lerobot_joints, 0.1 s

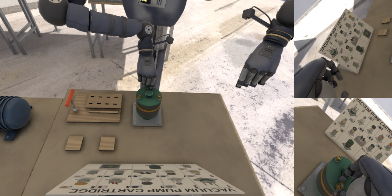R joints 80 9 -113 123 29 -84 105, 359 65 996, 3 1 -100, 93 36 3, 9, tips 15 31 124, 16 63 125, 6 45 63, -10 42 56, -22 42 51. L joints 39 102 -44 125 93 -44 3, 418 371 1150, 1 -1 -100, -91 42 -1, 15, tips 17 -26 106, 17 -68 108, 7 -44 74, -10 -40 66, -21 -39 59. Torso joints 838. Base. Camera 865 143 1490, -65 -11 -75, -23 97 6
{"right_j1.pos": 80.0, "right_j2.pos": 8.8, "right_j3.pos": -113.4, "right_j4.pos": 123.3, "right_j5.pos": 29.0, "right_j6.pos": -83.8, "right_j7.pos": 105.3, "right_grip.pos": 9, "right_thumb_x.pos": 15.4, "right_thumb_y.pos": 30.5, "right_thumb_z.pos": 124.0, "right_index_x.pos": 15.7, "right_index_y.pos": 63.1, "right_index_z.pos": 125.2, "right_middle_x.pos": 6.4, "right_middle_y.pos": 45.3, "right_middle_z.pos": 63.1, "right_ring_x.pos": -10.2, "right_ring_y.pos": 42.0, "right_ring_z.pos": 56.3, "right_little_x.pos": -22.0, "right_little_y.pos": 41.6, "right_little_z.pos": 51.3, "left_j1.pos": 39.4, "left_j2.pos": 102.0, "left_j3.pos": -44.4, "left_j4.pos": 125.5, "left_j5.pos": 93.4, "left_j6.pos": -43.6, "left_j7.pos": 2.9, "left_grip.pos": 15, "left_thumb_x.pos": 17.4, "left_thumb_y.pos": -26.2, "left_thumb_z.pos": 106.1, "left_index_x.pos": 17.3, "left_index_y.pos": -67.7, "left_index_z.pos": 108.2, "left_middle_x.pos": 6.6, "left_middle_y.pos": -43.7, "left_middle_z.pos": 73.8, "left_ring_x.pos": -10.1, "left_ring_y.pos": -40.3, "left_ring_z.pos": 66.2, "left_little_x.pos": -21.1, "left_little_y.pos": -39.0, "left_little_z.pos": 59.4, "t1.pos": 838.2, "forward.pos": 0.0, "left.pos": 0.0, "turn_left.pos": 0.0}

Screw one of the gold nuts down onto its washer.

{"right_j1.pos": 87.2, "right_j2.pos": 15.1, "right_j3.pos": -118.5, "right_j4.pos": 123.9, "right_j5.pos": 28.1, "right_j6.pos": -58.1, "right_j7.pos": 86.0, "right_grip.pos": 10, "right_thumb_x.pos": 15.5, "right_thumb_y.pos": 30.6, "right_thumb_z.pos": 123.7, "right_index_x.pos": 15.7, "right_index_y.pos": 63.1, "right_index_z.pos": 125.3, "right_middle_x.pos": 6.4, "right_middle_y.pos": 45.3, "right_middle_z.pos": 67.7, "right_ring_x.pos": -10.2, "right_ring_y.pos": 40.3, "right_ring_z.pos": 61.0, "right_little_x.pos": -22.0, "right_little_y.pos": 41.0, "right_little_z.pos": 54.9, "left_j1.pos": 39.4, "left_j2.pos": 102.1, "left_j3.pos": -44.4, "left_j4.pos": 125.4, "left_j5.pos": 93.5, "left_j6.pos": -43.6, "left_j7.pos": 2.8, "left_grip.pos": 16, "left_thumb_x.pos": 17.3, "left_thumb_y.pos": -25.5, "left_thumb_z.pos": 106.8, "left_index_x.pos": 17.3, "left_index_y.pos": -68.2, "left_index_z.pos": 108.1, "left_middle_x.pos": 6.6, "left_middle_y.pos": -43.8, "left_middle_z.pos": 73.7, "left_ring_x.pos": -10.1, "left_ring_y.pos": -39.5, "left_ring_z.pos": 66.0, "left_little_x.pos": -21.4, "left_little_y.pos": -39.4, "left_little_z.pos": 59.0, "t1.pos": 837.9, "forward.pos": 0.1, "left.pos": 0.0, "turn_left.pos": 0.0}
